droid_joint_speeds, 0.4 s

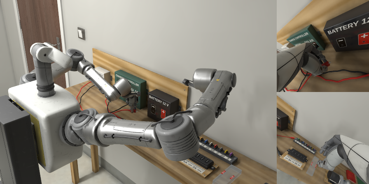R joints 117 106 -105 103 -82 62 -160, 545 -447 1199, 0 0 -100, 100 0 0, 25, tips 15 30 134, 26 71 135, 7 71 135, -11 44 71. L joints 81 48 -92 120 47 -92 130, 631 127 949, 5 -4 -100, -83 -56 -2, 10, tips 17 -38 134, 26 -64 136, 6 -65 135, -11 -46 60. Torso joints 726. Base. Camera -428 -1021 1859, 62 64 -45, 72 -69 1

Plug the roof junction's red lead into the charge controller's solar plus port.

[0.00, 0.00, 0.00, 0.00, 0.00, 0.00, 0.00, 0.76, 0.000, 0.000, 0.000, 0.000, 0.000, 0.000, 0.000, 0.000, 0.000, 0.000, 0.000, 0.000, -0.08, 0.16, 0.13, -0.18, 0.23, -0.18, 0.23, 1.00, 0.000, 0.000, 0.000, 0.000, 0.000, 0.000, 0.000, 0.000, 0.000, 0.000, 0.000, 0.000, 0.001, 0.000, 0.000, 0.000]
